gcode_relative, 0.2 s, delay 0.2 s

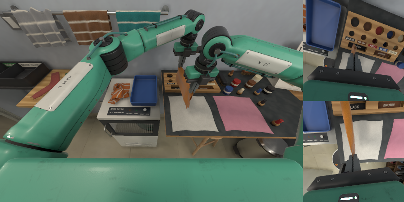R 460 -190 1047, 5 0 -100, 12 -99 1, 2. L 665 -172 1047, 5 1 -100, 11 -99 0, 2. Base. Head 0 52. Camera 131 -2 1388, 61 0 -79, 0 -100 0

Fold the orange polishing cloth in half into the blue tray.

T1 G91 G1 X11.6 Y24.5 Z-1.8 A0.1 B-2.9 C-1.8 S0.0
T2 G91 G1 X11.4 Y20.1 Z-2.0 A0.2 B-2.8 C-1.8 S0.0
